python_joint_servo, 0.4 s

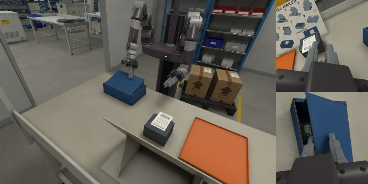R joints -17 43 5 108 -51 -21 -29, 542 26 123, 48 44 -76, 83 5 55, 32. L joints 25 19 63 91 -29 -74 -29, 535 298 169, 99 -5 -16, -13 -84 -53, 20. Torso joints 728. Base. Camera 1219 582 592, -67 -49 -56, -61 79 4
right.servo_j([-0.299, 0.755, 0.092, 1.877, -0.891, -0.371, -0.509])
right.gripper.move(0.032)
left.servo_j([0.441, 0.330, 1.100, 1.584, -0.508, -1.299, -0.503])
left.gripper.move(0.020)
torso.move(0.728)
base.move(0.000, 0.000, 0.000)

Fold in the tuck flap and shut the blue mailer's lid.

right.servo_j([-0.300, 0.774, 0.070, 1.873, -0.962, -0.356, -0.430])
right.gripper.move(0.031)
left.servo_j([0.441, 0.330, 1.099, 1.584, -0.508, -1.296, -0.501])
